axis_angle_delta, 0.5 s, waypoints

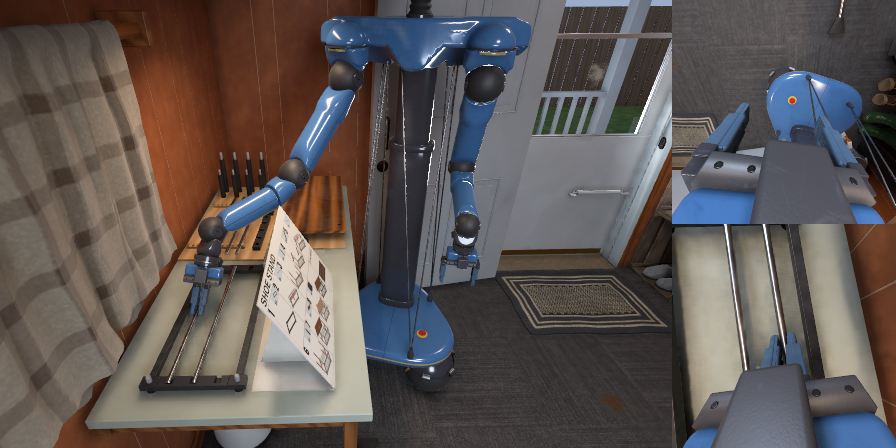R 710 -470 820, 58 -1 -82, 29 -93 21, 11. L 232 231 713, 0 0 -100, 10 -100 0, 94. Base. Camera 1357 120 1549, -83 -24 -50, -28 96 -1

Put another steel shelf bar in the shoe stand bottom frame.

right position: 0.0 0.0 -0.8; rotation: 0.58 -0.81 -0.07 0.9; gripper: 0.0
left position: 0.0 0.0 0.0
base: 0.0 0.0 0.0
